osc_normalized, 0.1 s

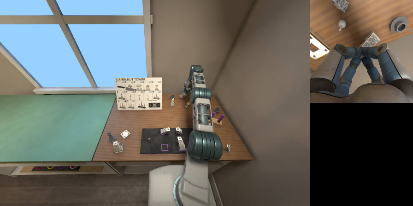R 807 -152 122, 21 -3 -98, 94 30 19, 2, tips 0 -10 157, 10 0 157, 0 11 157, -11 0 157. Base. Head 0 45. Camera 21 163 753, 71 0 -71, 0 -100 0

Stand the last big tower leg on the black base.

[0.000, 0.000, 0.000, 0.000, 0.000, 0.000, 1.00, 0.000, 0.016, -0.019, -0.023, 0.000, -0.035, 0.000, -0.025, -0.035, 0.023, 0.000, -0.038, 0.000, 0.000, 0.000, 0.000, 0.000]
